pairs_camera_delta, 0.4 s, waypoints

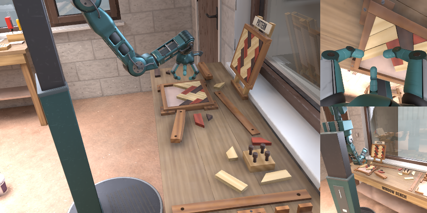R 127 -146 1519, 2 86 52, -8 52 -85, 50, tips 0 -34 138, 29 17 138, -29 17 138. Base. Camera 1479, -10 -87 -48

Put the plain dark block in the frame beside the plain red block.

position x=-56 y=-57 z=+56 rotation rx=-2.0 ry=-20.2 rz=-13.8 grip=+1 thumb thumb_x=+0 thumb_y=-1 thumb_z=+1 index index_x=+0 index_y=+1 index_z=+1 middle middle_x=-1 middle_y=+1 middle_z=+1 | base forward=+0 left=+0 turn_left=+0.1
